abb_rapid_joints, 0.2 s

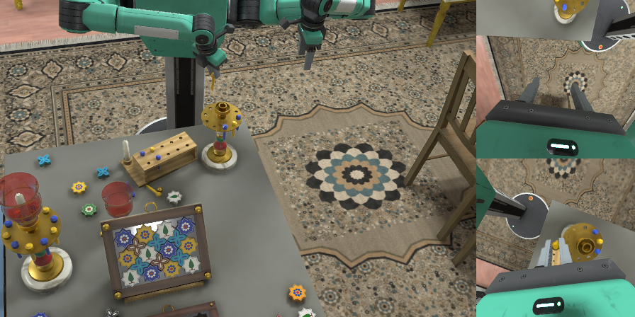R joints 118 8 -94 101 -51 74 -48, 399 125 1139, -20 20 -96, 69 72 1, 15. L joints 137 66 -102 104 -63 115 -40, 456 402 1260, 1 0 -100, -99 -14 -1, 65. Torso joints 607. Base. Camera 1793 104 2298, -66 6 -75, 1 100 7
T_ROB_R: MoveAbsJ [118.1,8.5,-93.7,100.8,-50.6,74.0,-48.2], vmax, fine, tool0;
T_ROB_R: g_MoveTo 14.8;
T_ROB_L: MoveAbsJ [137.5,66.1,-102.0,104.0,-63.1,115.1,-40.0], vmax, fine, tool0;
T_ROB_L: g_MoveTo 65.0;
Set_torso [607.3];
Set_base [0.0,0.0,0.0];

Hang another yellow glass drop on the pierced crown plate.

T_ROB_R: MoveAbsJ [116.9,3.1,-94.8,93.0,-50.4,72.0,-45.1], vmax, fine, tool0;
T_ROB_R: g_MoveTo 0.0;
T_ROB_L: MoveAbsJ [137.4,66.1,-102.0,104.2,-63.2,114.9,-39.9], vmax, fine, tool0;
Set_torso [608.9];
